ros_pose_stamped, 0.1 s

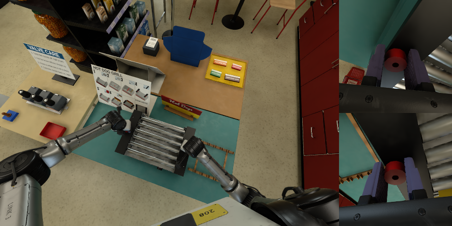R 250 -140 172, 0 0 -100, 72 69 0, 28. L 475 177 172, 0 0 -100, -27 -96 0, 31. Base. Head -17 69. Camera 213 -16 942, 34 -11 -93, -29 -96 0
right_pose: {position: {x: 0.2495, y: -0.1398, z: 0.1719}, orientation: {x: 0.394, y: 0.919, z: -0.001, w: 0.002}}
right_gripper: {position: 0.0277}
left_pose: {position: {x: 0.4746, y: 0.1767, z: 0.1723}, orientation: {x: 0.991, y: -0.135, z: -0.002, w: 0.000}}
left_gripper: {position: 0.0310}
base: {forward: 0.0000, left: 0.0000, turn_left: 0.000}
head: {pan: -0.299, tilt: 1.202}

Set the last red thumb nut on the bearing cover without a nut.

right_pose: {position: {x: 0.2486, y: -0.1395, z: 0.1719}, orientation: {x: 0.418, y: 0.909, z: -0.001, w: 0.002}}
right_gripper: {position: 0.0427}
left_pose: {position: {x: 0.4746, y: 0.1767, z: 0.1723}, orientation: {x: 0.988, y: -0.156, z: -0.002, w: 0.000}}
left_gripper: {position: 0.0426}
base: {forward: 0.0002, left: -0.0001, turn_left: 0.000}
